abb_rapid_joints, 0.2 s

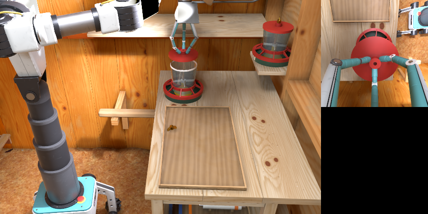R joints 94 -7 -89 60 93 -92 -75, 629 169 225, 0 0 -100, -79 61 0, 24, tips 0 -17 199, 17 10 199, -16 10 199. Torso joints 448. Base. Camera 449 -1154 840, 4 82 -57, 100 -7 -2
MoveAbsJ [93.8,-7.2,-88.7,60.1,92.6,-92.4,-74.7], vmax, fine, tool0;
g_MoveTo 23.9;
Set_thumb [0.0,-17.0,198.7];
Set_index [16.9,10.0,198.6];
Set_middle [-15.6,9.6,198.7];
Set_torso [447.6];
Set_base [0.0,0.0,0.0];

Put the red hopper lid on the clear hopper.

MoveAbsJ [93.1,-7.3,-89.0,59.7,92.1,-91.8,-75.0], vmax, fine, tool0;
g_MoveTo 8.7;
Set_thumb [0.0,-6.3,195.6];
Set_index [0.9,1.9,193.1];
Set_middle [-0.6,1.6,192.7];
